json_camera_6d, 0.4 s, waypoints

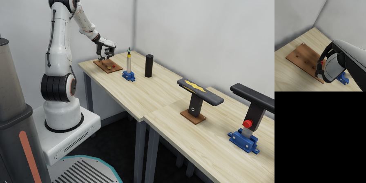R -220 -227 1506, -1 83 56, 75 -36 55, 5, tips 24 47 155, 25 84 157, 9 64 89, -15 61 80, -31 59 72. Base. Camera 1424, 4 -85 -53
{"arm": {"position": [-0.220, -0.227, 1.506], "rotation": [-0.656, -0.428, 0.621, 0.755, -0.360, 0.548], "gripper": 0.005, "thumb": [0.024, 0.047, 0.155], "index": [0.025, 0.084, 0.157], "middle": [0.009, 0.064, 0.089], "ring": [-0.015, 0.061, 0.080], "little": [-0.031, 0.059, 0.072]}, "base": [0.000, 0.000, 0.000]}

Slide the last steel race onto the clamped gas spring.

{"arm": {"position": [-0.154, -0.271, 1.420], "rotation": [-0.656, -0.427, 0.623, 0.755, -0.357, 0.550], "gripper": 0.000, "thumb": [0.025, 0.055, 0.151], "index": [0.027, 0.076, 0.153], "middle": [0.009, 0.064, 0.089], "ring": [-0.015, 0.060, 0.080], "little": [-0.031, 0.059, 0.072]}, "base": [0.000, 0.000, 0.000]}
